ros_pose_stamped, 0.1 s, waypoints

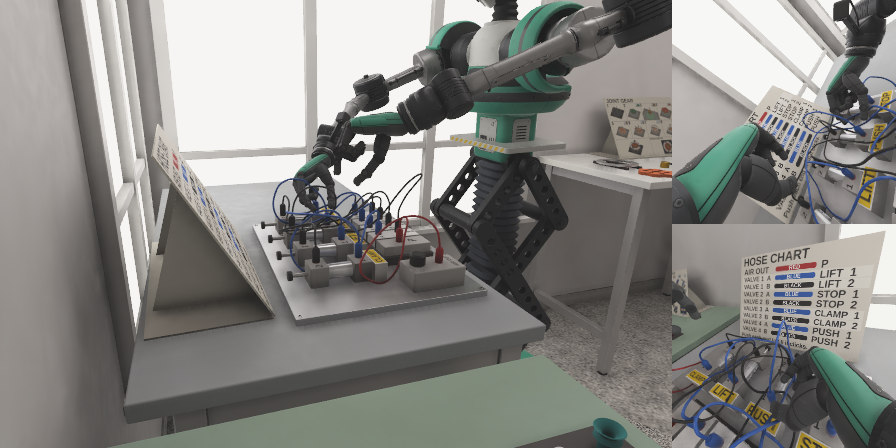R 565 176 90, -13 68 -72, 98 18 -1, 17, tips 15 25 124, 15 69 125, 6 44 74, -10 41 63, -22 40 57. L 560 344 195, 41 -8 -91, -71 59 -37, 14, tips 15 -26 124, 15 -68 125, 7 -43 74, -10 -40 66, -22 -39 60. Base. Camera 824 1113 365, -28 -91 -31, -95 30 0
right_pose: {position: {x: 0.5655, y: 0.1758, z: 0.0897}, orientation: {x: -0.594, y: -0.711, z: -0.236, w: 0.291}}
right_gripper: {position: 0.0165}
right_thumb: {thumb_x: 0.0151, thumb_y: 0.0248, thumb_z: 0.1240}
right_index: {index_x: 0.0149, index_y: 0.0692, index_z: 0.1248}
right_middle: {middle_x: 0.0064, middle_y: 0.0436, middle_z: 0.0736}
right_ring: {ring_x: -0.0101, ring_y: 0.0413, ring_z: 0.0631}
right_little: {little_x: -0.0218, little_y: 0.0397, little_z: 0.0572}
left_pose: {position: {x: 0.5602, y: 0.3441, z: 0.1948}, orientation: {x: -0.431, y: 0.876, z: -0.129, w: 0.172}}
left_gripper: {position: 0.0142}
left_thumb: {thumb_x: 0.0149, thumb_y: -0.0262, thumb_z: 0.1240}
left_index: {index_x: 0.0152, index_y: -0.0676, index_z: 0.1254}
left_middle: {middle_x: 0.0067, middle_y: -0.0433, middle_z: 0.0737}
left_ring: {ring_x: -0.0099, ring_y: -0.0401, ring_z: 0.0659}
left_little: {little_x: -0.0216, little_y: -0.0392, little_z: 0.0597}
base: {forward: 0.0000, left: 0.0000, turn_left: 0.000}

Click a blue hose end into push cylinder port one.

right_pose: {position: {x: 0.5733, y: 0.1275, z: 0.1478}, orientation: {x: -0.595, y: -0.710, z: -0.234, w: 0.296}}
right_gripper: {position: 0.0144}
right_thumb: {thumb_x: 0.0151, thumb_y: 0.0258, thumb_z: 0.1245}
right_index: {index_x: 0.0149, index_y: 0.0678, index_z: 0.1253}
right_middle: {middle_x: 0.0063, middle_y: 0.0439, middle_z: 0.0734}
right_ring: {ring_x: -0.0101, ring_y: 0.0412, ring_z: 0.0654}
right_little: {little_x: -0.0214, little_y: 0.0398, little_z: 0.0579}
left_pose: {position: {x: 0.5599, y: 0.3441, z: 0.1948}, orientation: {x: -0.433, y: 0.876, z: -0.129, w: 0.169}}
left_gripper: {position: 0.0148}
left_thumb: {thumb_x: 0.0144, thumb_y: -0.0255, thumb_z: 0.1243}
left_index: {index_x: 0.0147, index_y: -0.0679, index_z: 0.1255}
left_middle: {middle_x: 0.0066, middle_y: -0.0433, middle_z: 0.0738}
left_ring: {ring_x: -0.0099, ring_y: -0.0400, ring_z: 0.0659}
left_little: {little_x: -0.0214, little_y: -0.0392, little_z: 0.0598}
base: {forward: -0.0002, left: -0.0005, turn_left: 0.000}
